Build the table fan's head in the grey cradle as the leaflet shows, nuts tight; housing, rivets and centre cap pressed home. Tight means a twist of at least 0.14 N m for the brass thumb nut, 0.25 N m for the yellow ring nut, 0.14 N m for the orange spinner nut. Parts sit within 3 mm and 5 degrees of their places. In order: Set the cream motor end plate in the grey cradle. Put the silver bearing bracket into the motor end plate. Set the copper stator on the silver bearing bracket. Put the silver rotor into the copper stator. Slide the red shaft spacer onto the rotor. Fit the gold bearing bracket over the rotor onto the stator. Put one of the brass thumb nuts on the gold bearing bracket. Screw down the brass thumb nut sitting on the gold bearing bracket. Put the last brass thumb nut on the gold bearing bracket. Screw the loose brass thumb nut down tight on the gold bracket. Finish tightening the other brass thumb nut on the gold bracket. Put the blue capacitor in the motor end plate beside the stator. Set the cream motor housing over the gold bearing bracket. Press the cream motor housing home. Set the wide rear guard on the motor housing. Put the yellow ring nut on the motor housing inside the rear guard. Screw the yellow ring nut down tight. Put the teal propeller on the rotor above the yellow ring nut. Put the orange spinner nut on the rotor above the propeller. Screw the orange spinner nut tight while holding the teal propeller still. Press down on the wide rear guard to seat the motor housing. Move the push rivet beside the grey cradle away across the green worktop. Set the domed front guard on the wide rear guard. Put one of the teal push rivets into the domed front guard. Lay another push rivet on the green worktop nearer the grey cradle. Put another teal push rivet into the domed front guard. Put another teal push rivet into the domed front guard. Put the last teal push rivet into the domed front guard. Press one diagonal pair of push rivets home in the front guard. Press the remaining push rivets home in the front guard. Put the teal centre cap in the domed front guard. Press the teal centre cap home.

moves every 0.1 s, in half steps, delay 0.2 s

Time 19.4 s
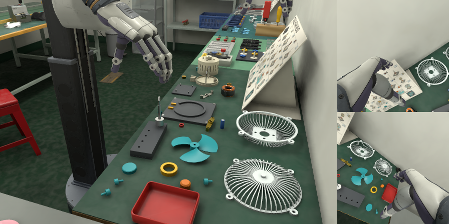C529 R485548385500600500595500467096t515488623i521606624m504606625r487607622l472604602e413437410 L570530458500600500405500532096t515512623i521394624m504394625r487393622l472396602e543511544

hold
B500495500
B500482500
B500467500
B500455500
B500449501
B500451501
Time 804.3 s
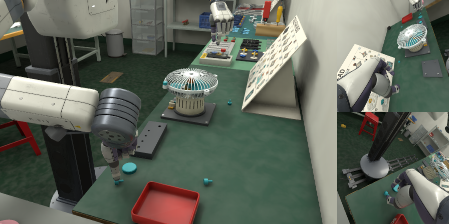C529 R470602370501600500479500598014t515526624i515568625m507544574r490540566l479540560e401539356 L547565516499600500481500598017t515476624i515430625m506456574r490460566l479461560e500524608

R500528500
R500516500
hold
hold
R500502500t500504499i500496499m500500499r500500499l500500499
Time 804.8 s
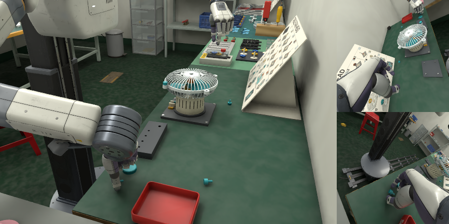C529 R470609370501600500479500598014t515526624i515568625m507544574r490540566l479540560e402542358 L547564516499600500481500598017t515476624i515430625m506456574r490460566l479461560e500524608

Rt500508498i501493498m500500497r500500497l500500497
Ri501493499
Rm500500497r500500497
Rt500503500i500498500m500500497r500500497l501501498
Rt500503500i500498500m500500497l501501498
Ri500497500m500500497r500500497l501501498
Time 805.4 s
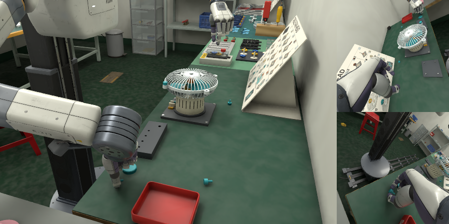C529 R470609370501600500479500598004t515534622i516561624m507544570r490540563l479540557e402542358 L547565516499600500481500598017t515476624i515430625m506456574r490460566l479461560e500524608

Rt500503499i500496499m500500497r500501497l500500498
Rm500500497l500500498
R500498500t500504499m500500497r500501497l500500498
R500492500i500497500l500501498
R500486500i500498500m500501498r500501498
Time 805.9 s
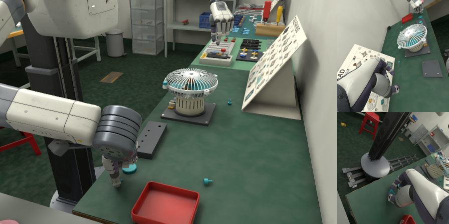C529 R470609370501600500479500598002t515534623i516560624m507544566r490541559l479541554e402542358 L547565516499600500481500598017t515476624i515430625m506456574r490460566l479461560e500524608

R500482500t500503500
R500480500i501496499r500501500
R500480500t501503500m500500501
Rt501504499i501495499
Rt501505499
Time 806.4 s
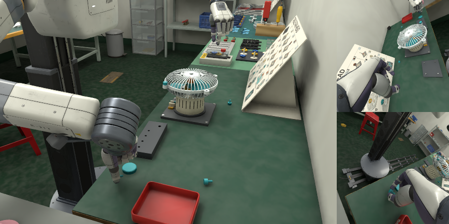C529 R470605370501600500479500598003t515535623i516560625m507545563r490542557l478542552e401541357 L547565516499600500481500598017t515476624i515430625m506456574r490460566l479461560e500524608

hold
hold
R509492505500502500500t500505499
R519486512500506500500i500495499
R541482528500514500500
